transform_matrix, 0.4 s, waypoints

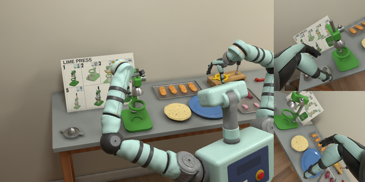R 379 -142 338, 0 0 -100, 100 0 0, 81, tips 13 -10 103, 18 89 104, 3 90 105. L 529 260 309, -2 -25 -97, -100 7 1, 64, tips 13 -2 105, 18 -77 106, 3 -81 105. Base. Camera -548 852 1103, 72 -43 -54, -51 -86 0
right matrix: -0.001 1.000 -0.003 0.379 1.000 0.001 0.001 -0.142 0.001 -0.003 -1.000 0.338; gripper: 0.081; thumb: 0.013 -0.010 0.103; index: 0.018 0.089 0.104; middle: 0.003 0.090 0.105
left matrix: -0.069 -0.997 -0.023 0.529 -0.966 0.072 -0.249 0.260 0.250 0.006 -0.968 0.309; gripper: 0.064; thumb: 0.013 -0.002 0.105; index: 0.018 -0.077 0.106; middle: 0.003 -0.081 0.105
base: 0.000 0.000 0.000

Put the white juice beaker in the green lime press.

right matrix: -0.001 1.000 -0.002 0.379 1.000 0.001 0.001 -0.143 0.001 -0.002 -1.000 0.338
left matrix: -0.140 -0.983 -0.117 0.577 -0.784 0.182 -0.593 0.301 0.605 0.009 -0.796 0.224; gripper: 0.067; thumb: 0.013 0.000 0.105; index: 0.018 -0.079 0.105; middle: 0.003 -0.080 0.105
